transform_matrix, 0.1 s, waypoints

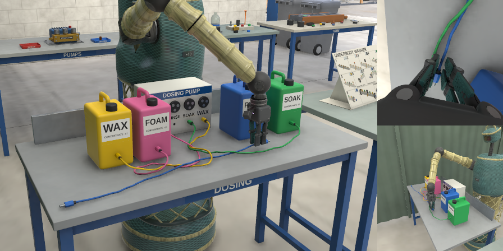R 786 -33 49, 1 6 -100, -100 5 0, 16. Base. Camera 2029 -1114 719, -80 49 -35, 52 85 1
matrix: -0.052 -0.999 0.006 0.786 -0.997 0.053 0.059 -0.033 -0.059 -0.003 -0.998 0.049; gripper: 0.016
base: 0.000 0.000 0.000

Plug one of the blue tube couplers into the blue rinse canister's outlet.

matrix: 0.171 -0.985 -0.014 0.786 -0.984 -0.172 0.056 -0.033 -0.058 0.004 -0.998 0.075; gripper: 0.000
